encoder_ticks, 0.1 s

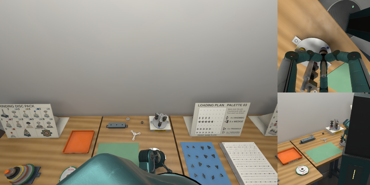R joints -50 -21 118 -38 -86 -106, 255 100 903, 0 0 -100, -90 43 0, 9, tips 0 -13 136, 10 6 136, -12 7 136. Torso joints 833. Base. Head 50 46. Camera 82 61 1729, 45 53 -72, 76 -65 0
1484,1805,3395,1611,1069,842,9,0,-13,136,10,6,136,-12,7,136,833,0,0,2048,2614,2572

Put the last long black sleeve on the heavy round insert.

1484,1805,3394,1611,1069,842,13,0,-14,135,11,7,136,-13,7,136,833,0,0,2048,2613,2572
